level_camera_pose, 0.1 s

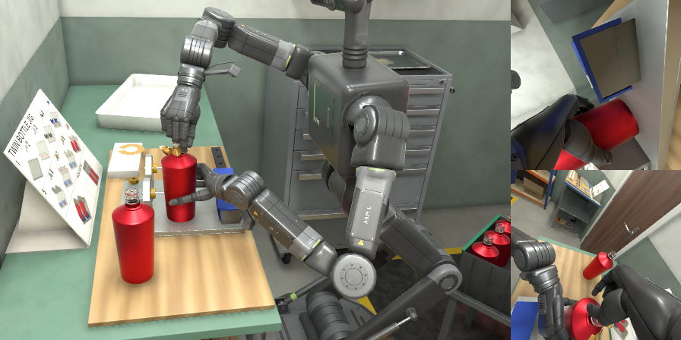R -138 517 1105, 0 100 0, -28 0 -96, 6, tips 15 32 124, 16 62 126, 6 44 74, -10 40 66, -22 39 60. L -165 666 1135, -94 33 5, -6 -2 -100, 69, tips 15 -1 125, 21 -86 126, 4 -85 126, -13 -85 122, -28 -96 106. Base. Camera 762, 2 46 89, 100 -5 0
R465629526500600500472500404006t500500500i500500500m500500500r500500500l500500500 L459666534406533505494498400069t500500500i500500500m500500500r500500500l500500500 B500500500

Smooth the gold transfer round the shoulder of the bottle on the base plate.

R466629527500600500472500404006t500500501i500501500 L458667534406534505494498400055t498448492i499530495m501516498r500509500l500508503
